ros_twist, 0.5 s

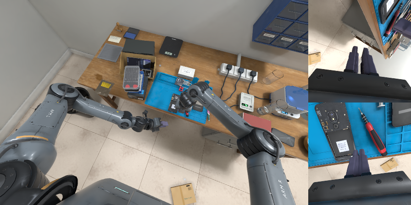R 502 -66 51, 9 0 -100, 0 -100 0, 2. L 373 -1 27, 36 -68 -64, 42 -50 76, 12. Camera 213 19 801, 34 12 -93, 34 -94 0

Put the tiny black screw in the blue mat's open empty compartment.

right_twist: {linear: {x: 0.095, y: -0.052, z: 0.019}, angular: {x: 0.00, y: -0.23, z: 0.00}}
right_gripper: {position: 0.000}
left_twist: {linear: {x: 0.000, y: 0.000, z: 0.000}, angular: {x: 0.00, y: 0.00, z: 0.00}}
left_gripper: {position: 0.012}
